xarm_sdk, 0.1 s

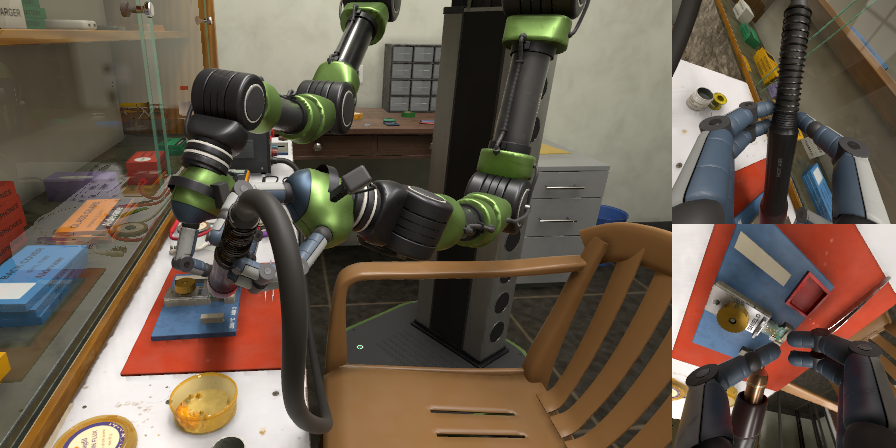R 670 180 43, -11 15 -98, -97 -22 7, 6, tips 0 -12 130, 12 11 131, -12 11 131. L 729 342 159, 98 17 -13, 21 -66 72, 20, tips 0 19 145, 12 -17 145, -12 -19 145. Base. Camera 891 711 348, -56 -74 -38, -80 60 2
right.set_servo_cartesian([670.4, 180.1, 42.6, 175.9, 9.9, -77.8])
right.set_gripper_position(42)
right.move_thumb(0.0, -12.1, 129.7)
right.move_index(11.5, 11.4, 130.6)
right.move_middle(-11.5, 11.0, 130.7)
left.set_servo_cartesian([728.9, 342.4, 159.3, 100.5, -43.0, 92.8])
left.set_gripper_position(136)
left.move_thumb(0.0, 19.4, 144.7)
left.move_index(11.5, -17.0, 145.3)
left.move_middle(-11.5, -18.9, 144.9)
base.move(0.0, 0.0, 0.0)

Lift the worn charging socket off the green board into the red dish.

right.set_servo_cartesian([670.4, 180.2, 42.6, 175.9, 9.9, -77.8])
right.move_thumb(0.0, -12.0, 130.0)
right.move_index(11.5, 11.5, 131.1)
right.move_middle(-11.5, 11.3, 130.9)
left.set_servo_cartesian([728.3, 340.6, 158.0, 100.3, -43.2, 92.8])
left.set_gripper_position(38)
left.move_thumb(0.0, -9.6, 130.8)
left.move_index(11.5, 4.0, 136.4)
left.move_middle(-11.5, 8.9, 131.1)
base.move(-0.1, 0.0, 0.0)
